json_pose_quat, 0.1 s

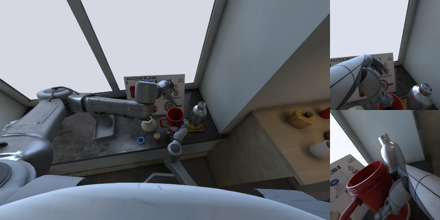R 515 -43 99, 81 39 -44, 43 -90 0, 94, tips 9 -6 134, 26 106 136, 8 104 136, -10 103 132. L 554 -17 310, 11 -56 -82, -98 -20 0, 70, tips 12 -7 134, 26 -94 135, 7 -94 135, -11 -44 71. Base. Head 3 54. Camera 127 5 770, 58 3 -81, 5 -100 0
{"right": {"position": [0.515, -0.043, 0.099], "rotation": [0.119, -0.828, -0.187, -0.515], "gripper": 0.094, "thumb": [0.009, -0.006, 0.134], "index": [0.026, 0.106, 0.136], "middle": [0.008, 0.104, 0.136], "ring": [-0.010, 0.103, 0.132]}, "left": {"position": [0.554, -0.017, 0.310], "rotation": [0.191, 0.738, -0.604, 0.231], "gripper": 0.070, "thumb": [0.012, -0.007, 0.134], "index": [0.026, -0.094, 0.135], "middle": [0.007, -0.094, 0.135], "ring": [-0.011, -0.044, 0.071]}, "base": [0.000, 0.000, 0.000], "head": [0.054, 0.943]}

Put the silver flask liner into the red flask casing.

{"right": {"rotation": [0.119, -0.827, -0.187, -0.516], "gripper": 0.080, "thumb": [-0.004, 0.033, 0.133], "index": [0.026, 0.094, 0.138], "middle": [0.006, 0.087, 0.135], "ring": [-0.010, 0.098, 0.132]}, "left": {"position": [0.557, -0.069, 0.312], "rotation": [0.206, 0.708, -0.638, 0.224], "thumb": [0.012, -0.008, 0.134]}}
